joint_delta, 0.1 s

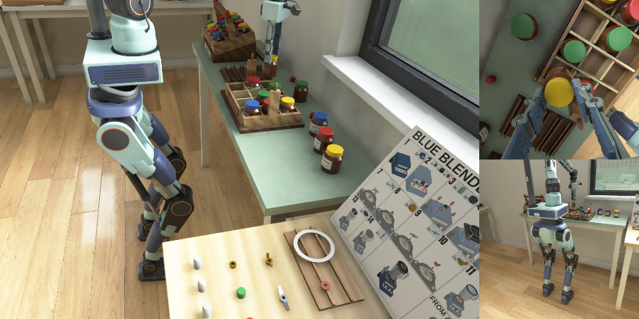R joints -37 35 -47 108 32 51 20, 495 2 963, 0 -1 -100, -71 -70 0, 43. Torso joints 382. Base. Camera 53 -1123 1395, 23 76 -60, 96 -26 4

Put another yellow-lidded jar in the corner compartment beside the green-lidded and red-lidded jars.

R507509508500507491495487 B500500500
